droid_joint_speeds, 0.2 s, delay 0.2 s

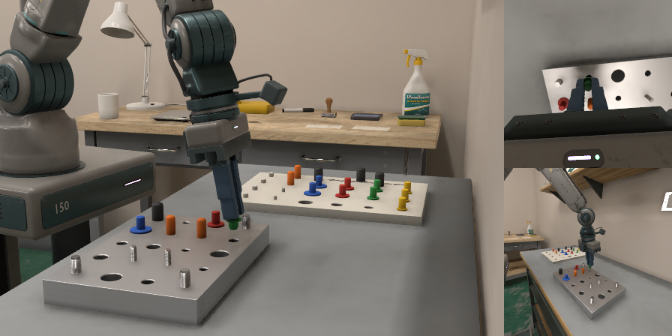R joints 6 29 -15 111 22 34 -45, 543 -143 75, 18 2 -98, 15 -99 0, 10. Torso joints 514. Camera 941 -878 315, -44 87 -22, 89 45 0

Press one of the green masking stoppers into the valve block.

[0.05, 0.11, 0.06, 0.01, 0.05, -0.11, -0.06, 1.00, 0.000]
